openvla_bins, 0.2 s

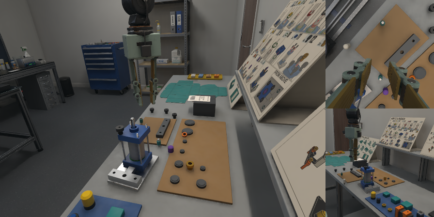R -66 -40 736, 4 92 40, 94 -18 30, 39. Camera 1248, -5 -91 -42

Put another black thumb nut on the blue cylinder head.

139 124 160 126 88 109 57
